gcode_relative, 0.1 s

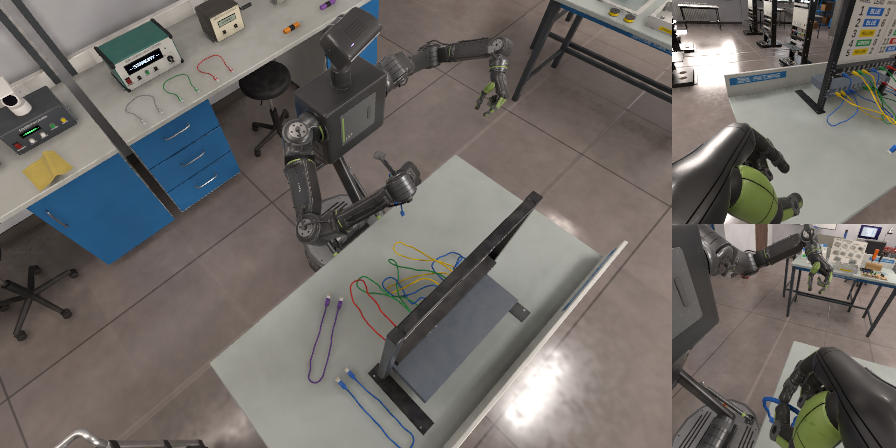R 338 -69 337, -50 1 -87, 2 100 0, 0, tips 18 37 107, 19 52 108, 7 44 67, -10 42 59, -22 41 53. L 332 423 284, -11 -63 -77, -99 17 1, 14, tips 15 -26 124, 15 -67 126, 7 -44 74, -10 -40 66, -21 -39 60. Base. Camera 785 -657 1322, -40 30 -87, 68 73 -6

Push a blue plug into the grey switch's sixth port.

T1 G91 G1 X0.2 Y-0.4 Z-0.1
T2 G91 G1 X0.2 Y-0.4 Z0.1 A0.0 B0.0 C0.0 S14.2
M100 (base) -1.8 23.3 0.0
